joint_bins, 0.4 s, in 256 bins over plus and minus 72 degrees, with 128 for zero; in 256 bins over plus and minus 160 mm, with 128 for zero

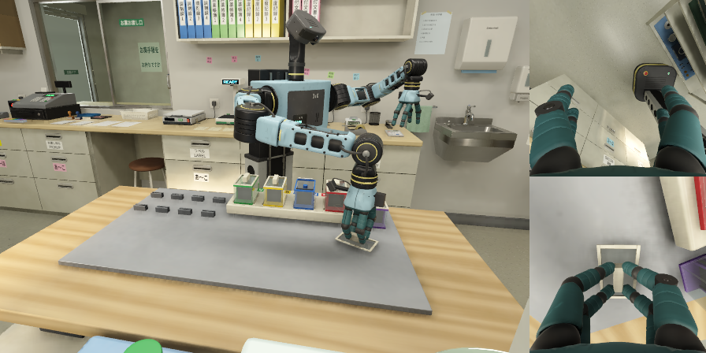R joints 85 40 -92 70 88 -84 -75, 574 -261 887, 0 0 -100, -26 96 0, 8, tips 18 -11 130, 19 13 130, -19 12 130, -19 -11 130. L joints 116 102 -88 125 -78 116 -65, 301 420 1065, 0 0 -100, 0 -100 0, 112, tips 19 66 131, 19 -66 131, -19 -66 131, -19 66 131. Torso joints 673. Base. Camera 961 -855 1281, -74 58 -34, 61 79 0

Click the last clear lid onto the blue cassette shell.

138 135 133 141 132 115 143 0 128 128 128 128 128 128 128 128 128 128 128 129 128 128 128 128 128 128 128 255 128 128 128 128 128 128 128 128 128 128 128 128 129 128 128 128
